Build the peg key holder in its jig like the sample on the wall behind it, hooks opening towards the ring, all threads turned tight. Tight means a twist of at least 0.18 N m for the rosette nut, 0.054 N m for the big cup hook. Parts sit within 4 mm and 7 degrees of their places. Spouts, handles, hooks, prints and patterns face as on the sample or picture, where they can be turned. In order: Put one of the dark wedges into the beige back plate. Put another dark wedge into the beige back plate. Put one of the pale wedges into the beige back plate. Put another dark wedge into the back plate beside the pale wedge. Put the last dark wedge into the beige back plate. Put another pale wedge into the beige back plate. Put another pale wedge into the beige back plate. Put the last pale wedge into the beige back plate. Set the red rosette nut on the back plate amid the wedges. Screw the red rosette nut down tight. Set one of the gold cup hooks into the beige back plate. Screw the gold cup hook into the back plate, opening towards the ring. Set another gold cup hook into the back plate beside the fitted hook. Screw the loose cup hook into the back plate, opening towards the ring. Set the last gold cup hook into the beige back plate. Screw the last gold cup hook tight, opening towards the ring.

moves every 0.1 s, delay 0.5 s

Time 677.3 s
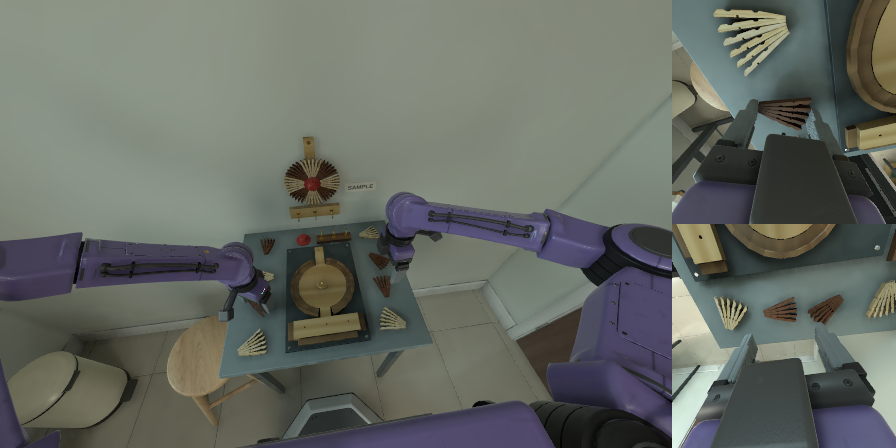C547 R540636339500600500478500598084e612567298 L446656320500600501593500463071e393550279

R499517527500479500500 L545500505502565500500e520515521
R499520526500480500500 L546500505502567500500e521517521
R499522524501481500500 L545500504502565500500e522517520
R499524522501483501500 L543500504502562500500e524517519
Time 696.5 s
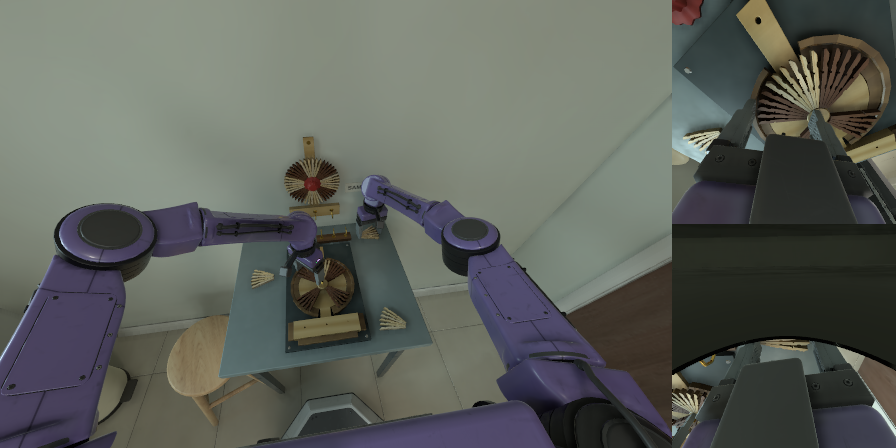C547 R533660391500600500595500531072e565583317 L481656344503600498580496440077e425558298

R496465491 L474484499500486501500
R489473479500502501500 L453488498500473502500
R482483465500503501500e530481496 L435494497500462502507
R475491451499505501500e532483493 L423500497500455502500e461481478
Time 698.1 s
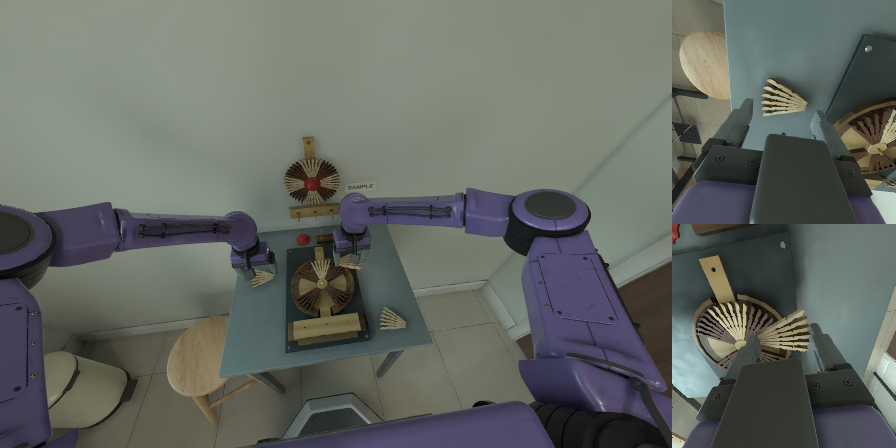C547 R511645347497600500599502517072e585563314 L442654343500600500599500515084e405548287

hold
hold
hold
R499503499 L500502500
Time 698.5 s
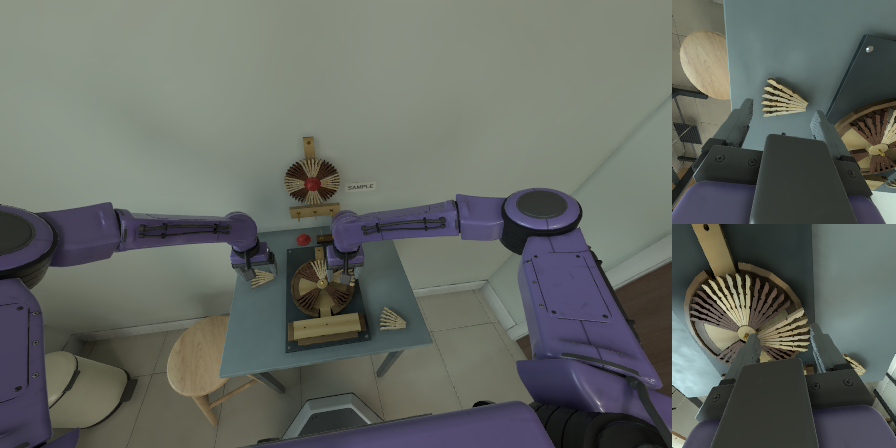C547 R507651339497600500599503514072e583563314 L442654343500600500599500515084e405548287

R498505498 L501504500
R497507497e499507501 L500508500
R496507498 L500510500
R495508498 L500512500
R495507499 L500513500
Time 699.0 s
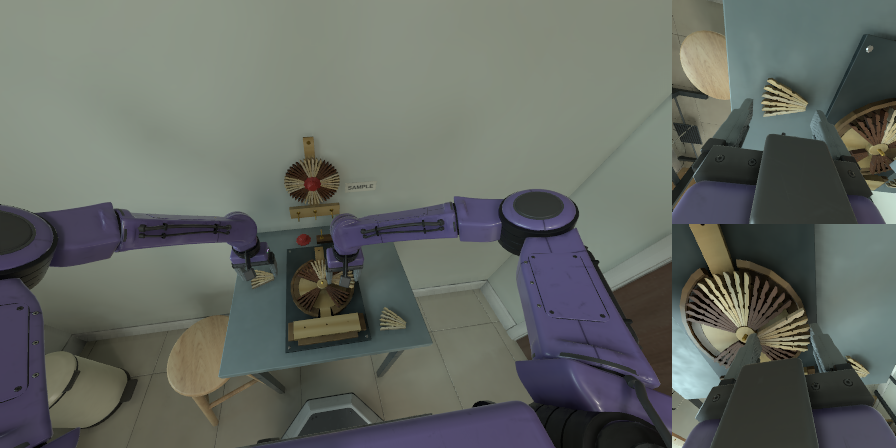C547 R507652338497600500599503515072e582564315 L442654343500600500599500514084e405548287

R496506500 L500511500
R498505500 L500509500
hold
R500502500500500500510 L500502500500500500460
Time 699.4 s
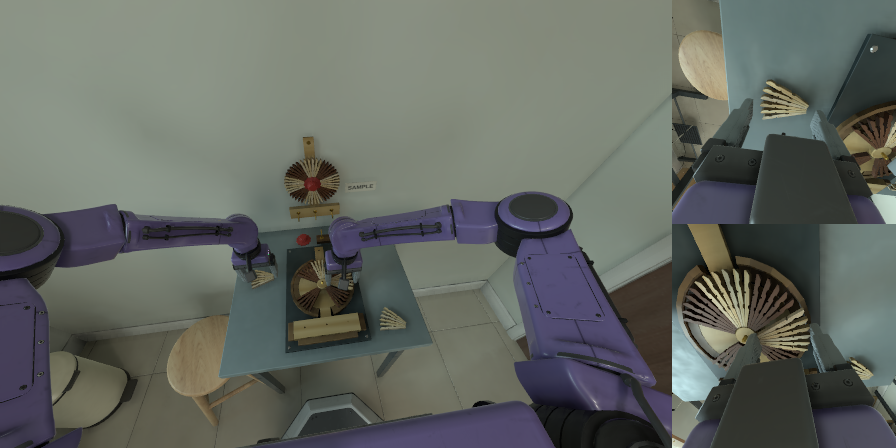C547 R506654337497600500599503515072e582566315 L442657343500600500599500514084e406549288

R500500500500500500505 L500501500500500500460
L500500500500500500460
L500500500500500500490
L500499500500500500490
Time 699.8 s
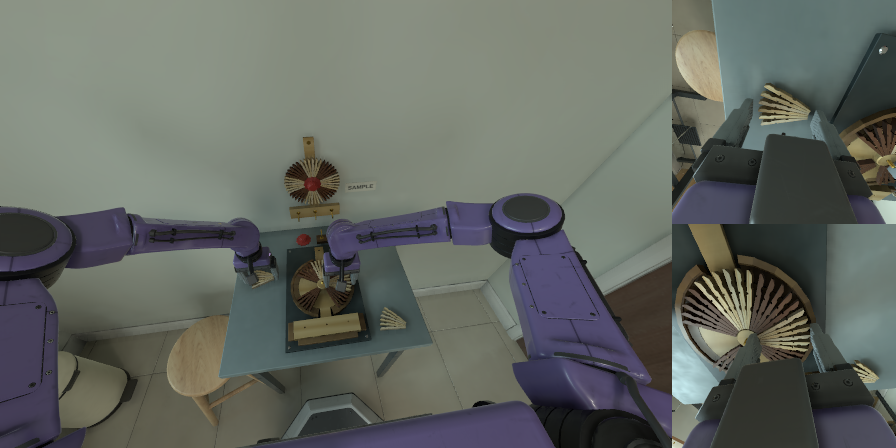C547 R505656337497600500599503514072e580567315 L442660343500600500599500514084e407551289

R500497500 L500496500500500500490
R500493500 L501490500
R500487499 L504482499
R502483498500501500500 L512476496
R508482494500503500500 L532474491500500499500e510482498
R517483487500506500500 L554475485500500498500e521481503
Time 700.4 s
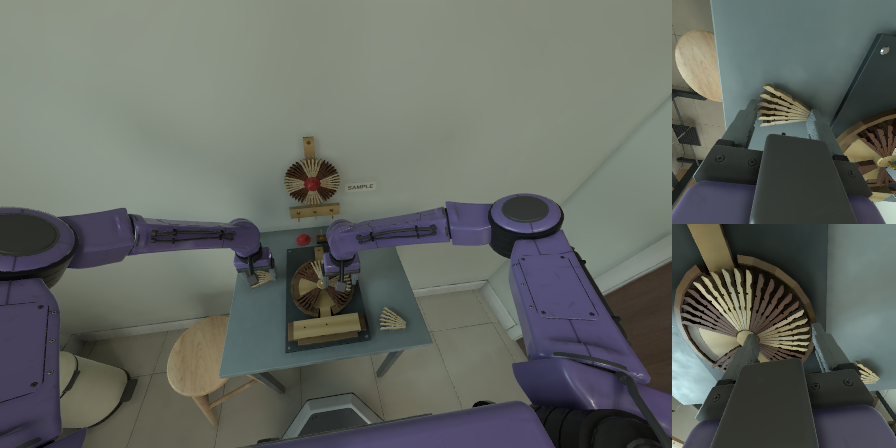C547 R505656337497600500599503515077e580567316 L442660343500600500599500514071e407551289

R532489476499510499500e532488487 L574481480e533483508
R546493466499515499507e544489481 L582489478500500497500
R558498457499519498500e553491474 L570498481
R564499451500521498500e559492466 L551505486
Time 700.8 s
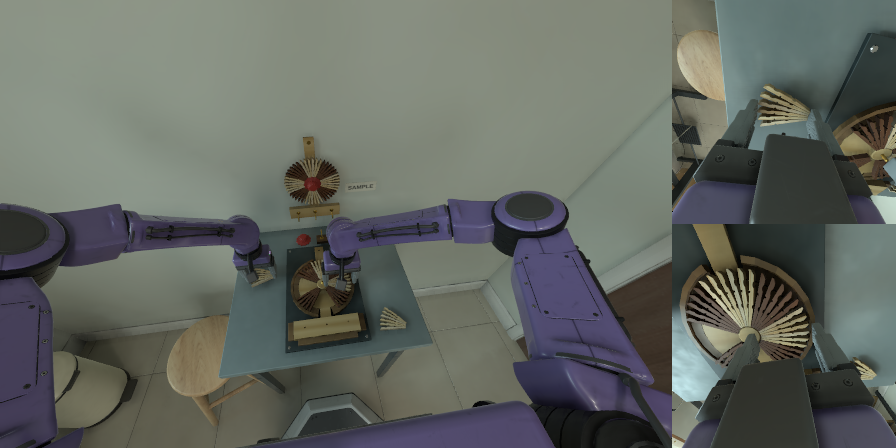C547 R505653337497600500599503514077e581565315 L444656342500600500599500515071e407548288

R564503450500521498500e561498460 L529508491
R560506452499520498500e558504457 L513508495
R549510460499517498500 L504505498
R537513470499513498500 L501503500
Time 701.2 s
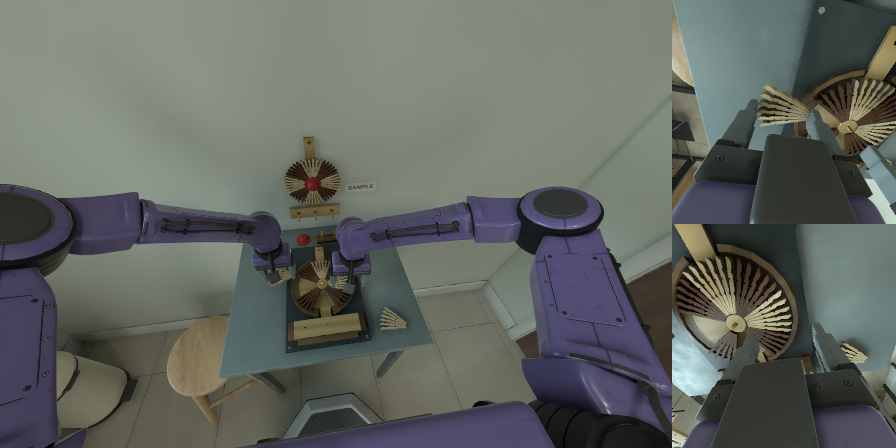C547 R513649331497600500600503505084e589561312 L463649337502600500599498515071e416543290

R522513481
R511511491
R504507497
R501504499500501500500
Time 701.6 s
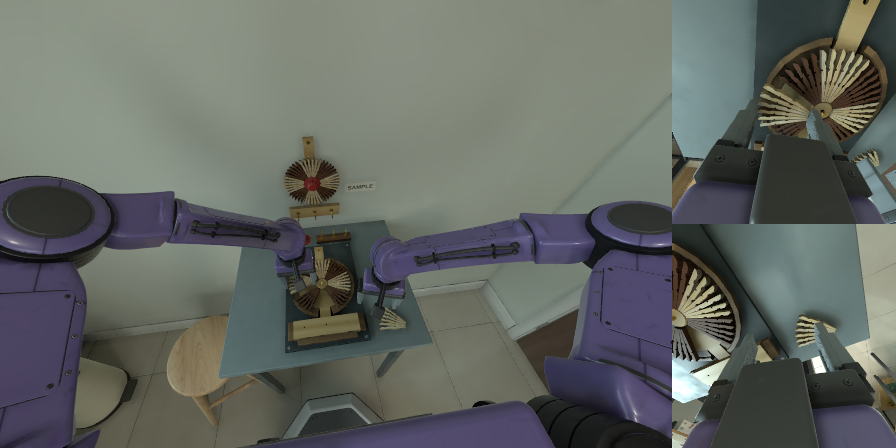C547 R533649317499600501598501483084e608560300 L476651334503600500599497514071e423543293

hold
hold
hold
R500502500 L501502499
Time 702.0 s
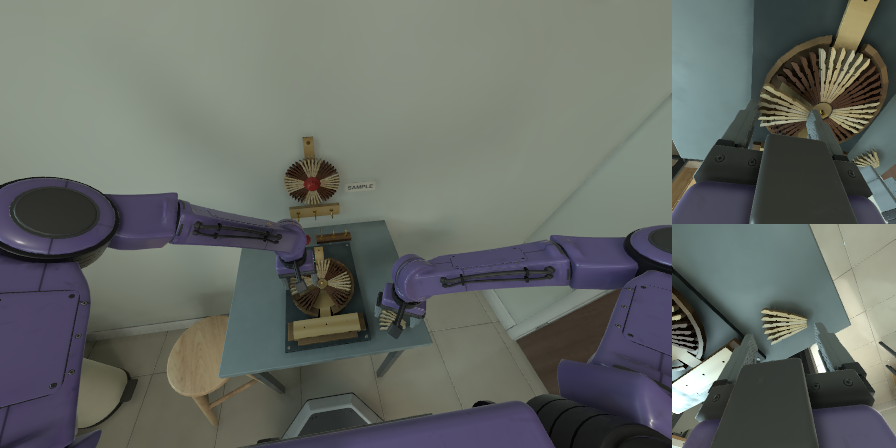C547 R542653309500600500596500472084e616562293 L476652334503600500599497514071e424544293

R500504500 L502504498
R500508499 L504507498
R500510499 L505508499
R500512499 L505508500
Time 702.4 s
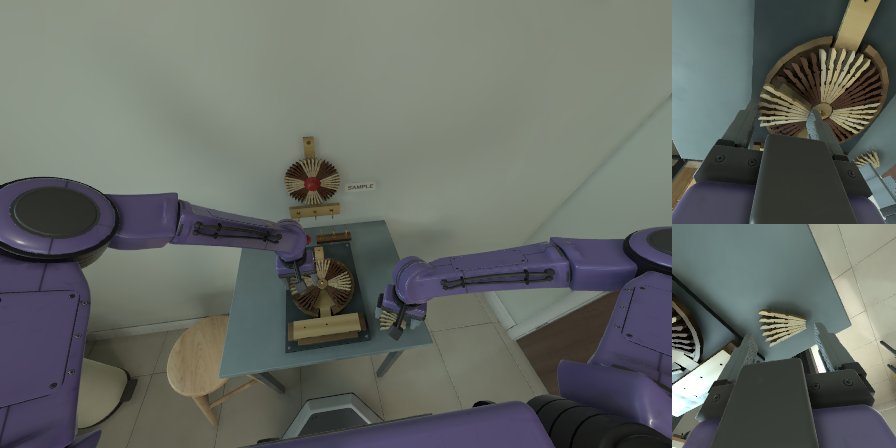C547 R543654309500600500596500471084e617563293 L476652334503600500599497514071e424544293

R500513500 L504507501
R500511500 L503506500
R500509500 L502505500
hold
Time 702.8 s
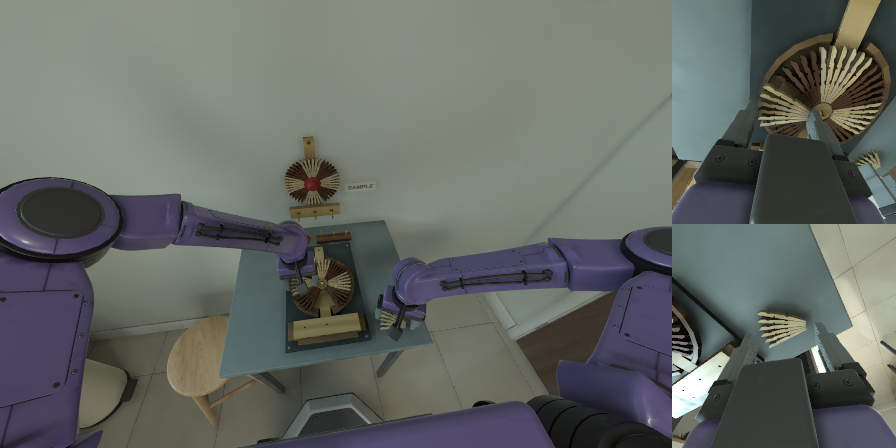C547 R543656309500600500596500471084e616563294 L477653333503600500599497514071e424544293

R500502500500500500460 L500502500500500500510
R500501500500500500460 L500500500500500500505
R500500500500500500460 L500500500
R500500500500500500490
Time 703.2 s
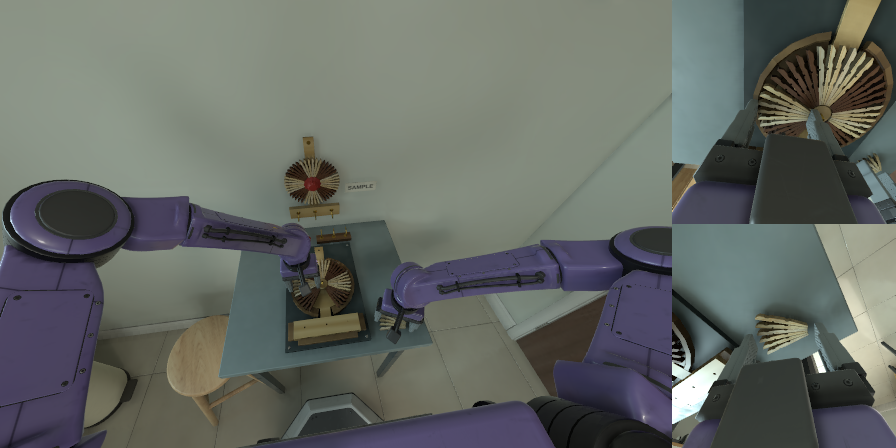C547 R543660309500600500596500471084e615564295 L478656334503600500599497514071e426546294

R500499500500500500490 L500499500
R500496500500500500490 L500497500
R499490500 L500493500
R499483500500499500500e503496495 L500487500
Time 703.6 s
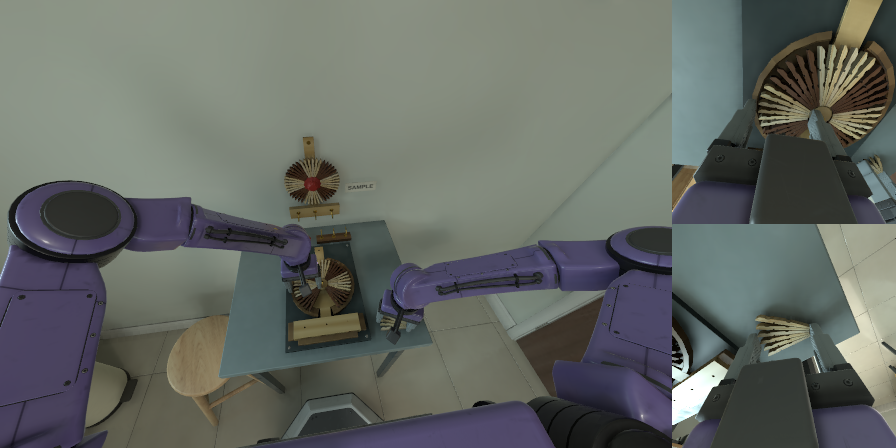C547 R543660309500600500596500471072e615565295 L478656334503600500599497514076e427546295

R497476500500497500500e504494494 L500483501501500500500
R491474502500490500500 L498482511504500500500
R484474504500481500500 L496483525507500501500
R474481507500469500500 L493488547513500503500e507499501
R466488509500460500500 L491493566518500504475e514505505
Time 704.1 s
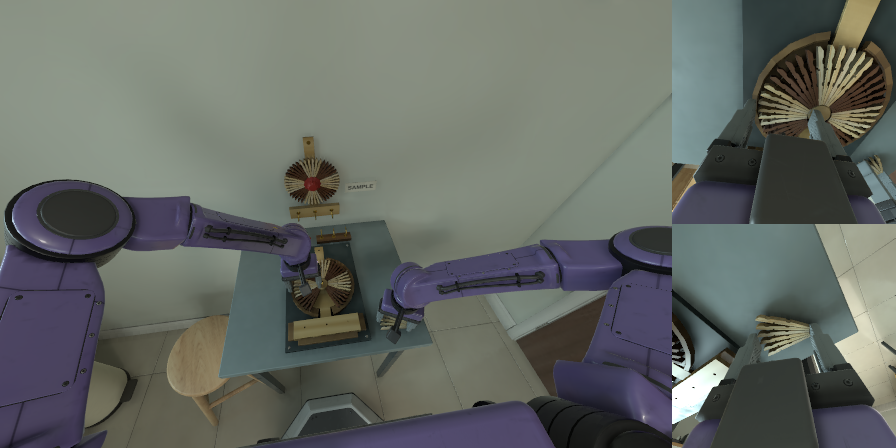C547 R543659309500600500596500471072e615564295 L478655334503600500599497514076e426546294

R458494511501451500500 L489498581523500505500e520512509
R452497511501445500500 L488501588525500505500e525517511
R448499512501440500500 L488504585525500505500e526521511
R446500513501437500500 L490505575522500505500e525523510
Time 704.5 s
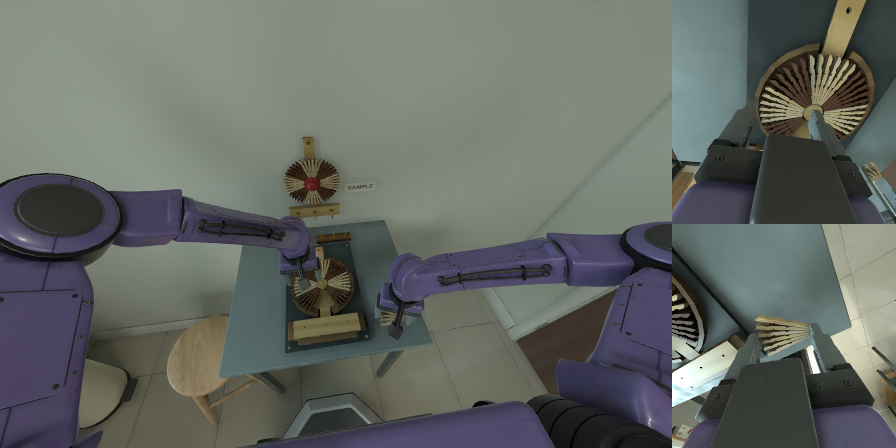C547 R540651310500600500599500483072e615562295 L478650338503600505599497514076e426543293

R445500513501436500500e453512526 L493505554516500503500e519520508
R445500513501436500500e454515522 L496504533511500502500e513513505
R448500512501440500500e458515518 L498503516
R452500511501444500500e461515514
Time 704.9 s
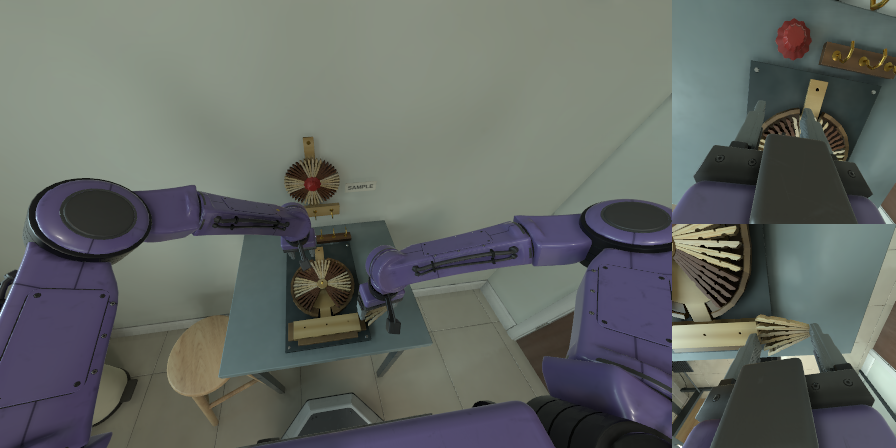C547 R527649313500600501594499535072e605559303 L474649362497596528599499514051e431545295

R459500509501451500500e465515511
R466501508500459500500e470515508
R476504506500471500500
R485508504500481500500
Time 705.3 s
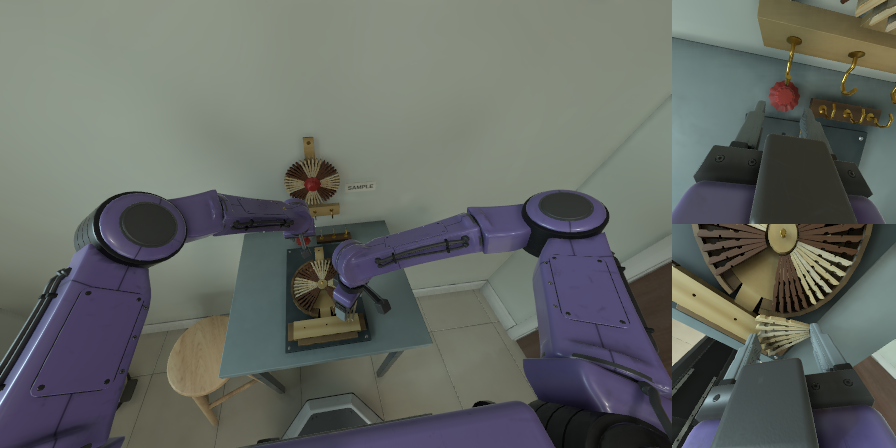C547 R510649317500600502549499587072e589562312 L472651379494590543599500514051e437552298

R492508502501490500500
R496507501
R499505500
hold
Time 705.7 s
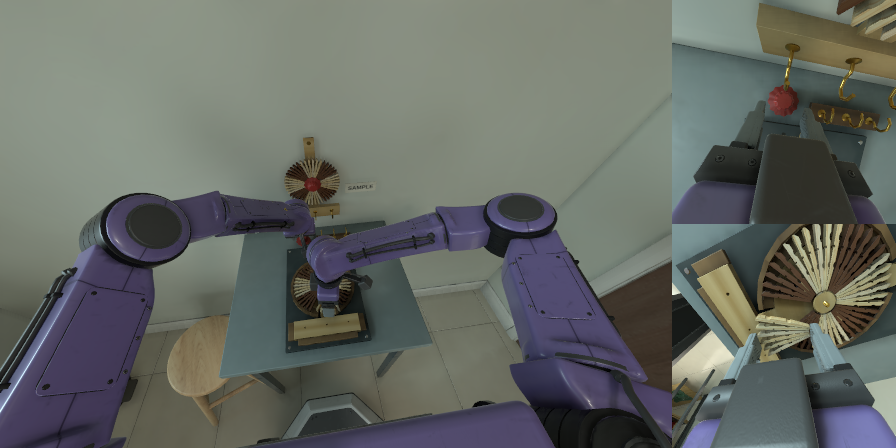C547 R497649320500600502498498600072e578567316 L472651380494589545599500514051e438553298

hold
hold
hold
hold
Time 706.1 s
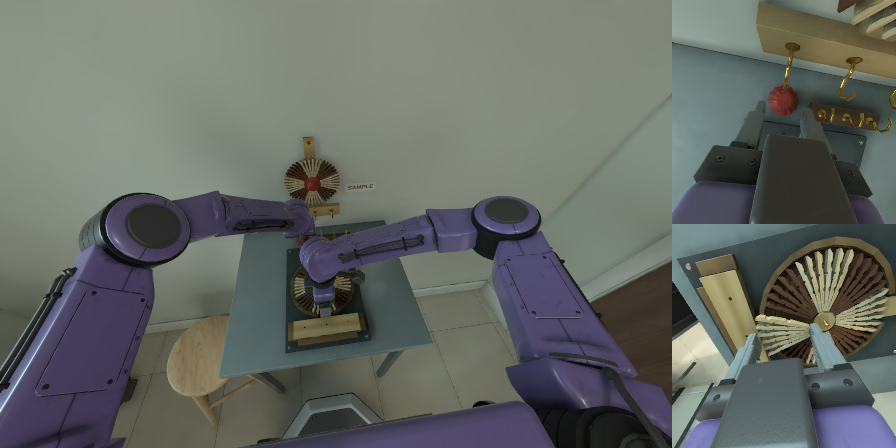C547 R494651321499600502486498599072e574570317 L472651380494589545599500514051e438553298

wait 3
R501502501 L500502501
R502504502 L500505503
R502507503 L499510505
R501508505 L499513507
R500508505 L499516508
R499507504 L499516508
R499506503 L499514507
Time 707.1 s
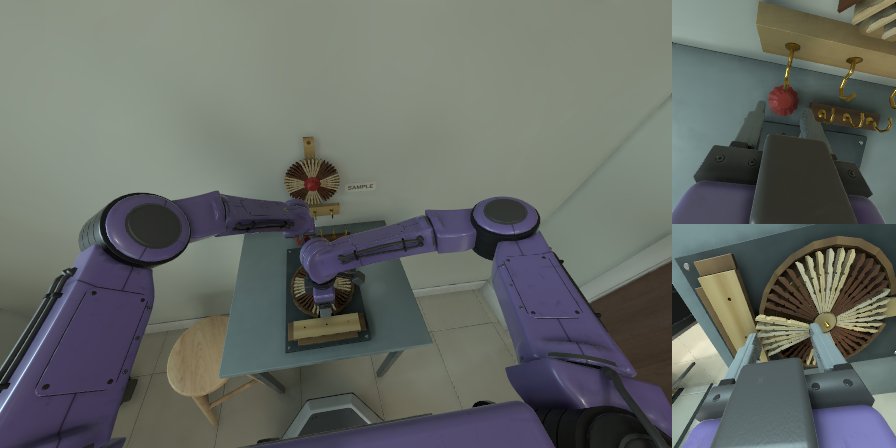C547 R494652321499600502486498599072e574570317 L472651380494589545599500514051e438553298

R499505502 L499511505
hold
R500502500500500500510 L500503501500500500460
R500501499500500500505 L500501500500500500460
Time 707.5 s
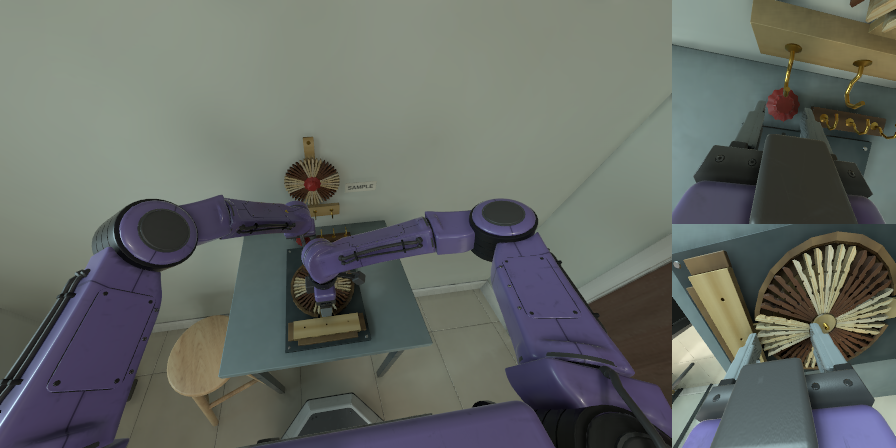C547 R494654322500600502486498599072e573571317 L472655382494589545599500514051e439557299

L500500500500500500460
L500500500500500500490
L500500500500500500490
R500498499 L500500500500500500490
